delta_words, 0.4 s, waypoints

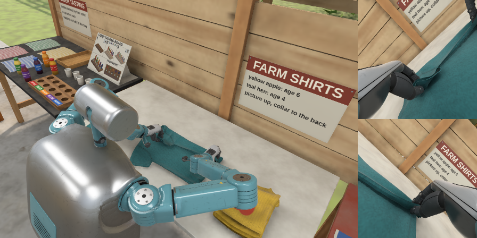R 216 877 857, 30 88 38, 54 -48 69, 0, tips 14 38 125, 24 48 125, 3 49 126. L -70 875 980, 20 95 25, -60 32 -73, 0, tips 15 -43 122, 21 -57 125, 4 -54 123. Base. Camera 906, 3 60 80, 100 -4 0

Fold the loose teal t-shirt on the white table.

R left 3 down 2 near 7 tipnear 7 tipleft 6 open 5t502499499i497509500m501507499 L left 5 down 1 near 4 tipnear 4 ccw 1 tipleft 3 open 16t500512503i500495501m500493502 B499500500
